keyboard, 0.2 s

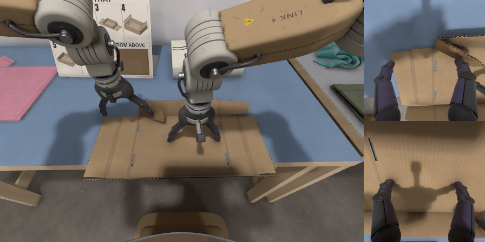R 37 420 258, 0 100 0, -100 0 -1, 126, tips 0 -75 146, 0 74 147. L -175 383 333, -1 99 14, 100 0 1, 126, tips 0 74 146, 0 -74 147. Base. Head 0 52. Camera 1235, 0 79 62, 100 0 0

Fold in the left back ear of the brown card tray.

R> x8 L> a6 r2 s5
